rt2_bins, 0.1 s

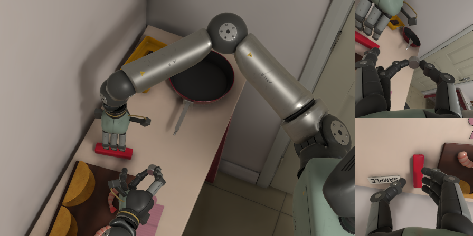R 587 -374 938, 0 -1 -100, 9 100 -1, 34, tips 0 -27 145, 23 25 147, 0 25 147, -23 25 146. L 484 -218 1026, -31 -92 -23, -76 9 65, 21, tips 0 20 144, 23 -78 145, 0 -18 146, -23 -78 145. Base. Camera 487 479 2426, -4 -53 -85, -100 -3 7

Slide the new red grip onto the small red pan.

0 129 132 126 128 128 124 185 128 128 128 128 128 128 128 128 128 128 128 128 128 128 128 128 128 128 242 128 128 128 128 128 128 128 128 128 128 128 128 128 128 128
